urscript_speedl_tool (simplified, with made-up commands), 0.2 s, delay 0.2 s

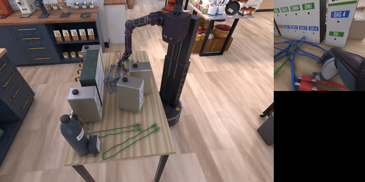R -169 952 1257, 10 75 -65, -98 -3 -18, 18, tips 12 18 104, 14 60 106, 5 36 63, -8 33 55, -18 33 50. Base. Camera 1830, 0 71 70, 100 0 0

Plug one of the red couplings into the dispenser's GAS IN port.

speedl(in_tool([0.011, 0.000, -0.010, 0.00, 0.00, 0.00]), a=5)
rq_move(205)
set_thumb([-0.002, 0.008, 0.000])
set_index([0.000, 0.000, 0.000])
set_middle([0.000, 0.000, 0.000])
set_ring([0.000, 0.000, 0.000])
set_little([0.000, 0.000, 0.000])
set_base([0.000, 0.000, 0.00])
